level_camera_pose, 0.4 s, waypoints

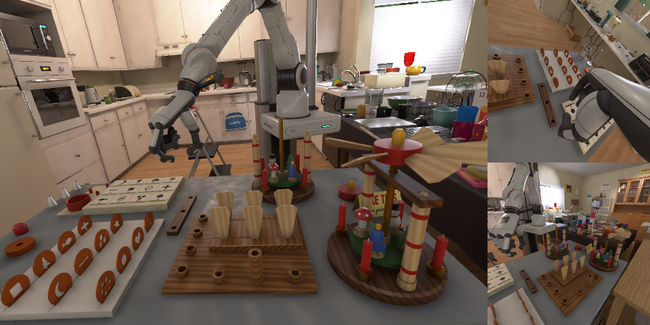R -199 225 664, 7 100 -2, -77 4 -63, 22, tips 24 36 154, 24 97 156, 9 62 105, -14 57 94, -30 55 85. Base. Camera 371, -3 35 94, 100 8 0
R450556416507600498423504437022t500500500i500500500m500500500r500500500l500500500 B500500500

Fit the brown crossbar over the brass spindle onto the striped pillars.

R450559409505600492408502460021t500501500m500500501
